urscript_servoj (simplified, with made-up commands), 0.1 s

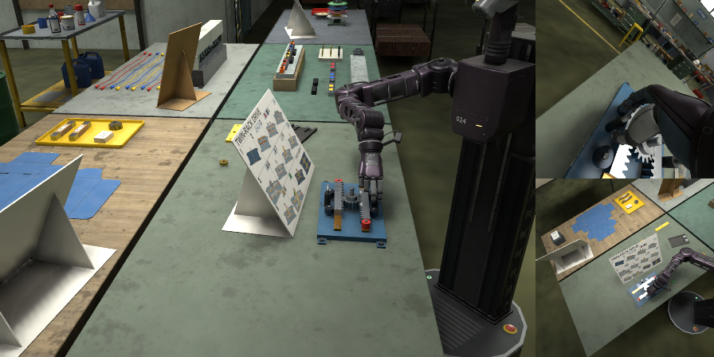R joints 75 32 -77 100 69 -61 21, 521 7 61, -5 4 -100, 68 73 -1, 30, tips 13 18 105, 20 61 105, 5 61 105, -8 34 55, -18 33 50. Torso joints 647. Base. Camera 1433 825 739, -50 -73 -46, -82 57 -2
servoj([1.3136, 0.5637, -1.3494, 1.7428, 1.2081, -1.0631, 0.3733])
rq_move(159)
set_thumb([0.013, 0.018, 0.105])
set_index([0.020, 0.061, 0.105])
set_middle([0.005, 0.061, 0.105])
set_ring([-0.008, 0.034, 0.055])
set_little([-0.018, 0.033, 0.050])
set_torso([0.647])
set_base([0.000, 0.000, 0.0000])

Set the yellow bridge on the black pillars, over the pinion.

servoj([1.3712, 0.5892, -1.3131, 1.7893, 1.2436, -1.1268, 0.4157])
set_ring([-0.008, 0.034, 0.054])
set_little([-0.017, 0.033, 0.050])
set_base([0.000, 0.000, 0.0001])
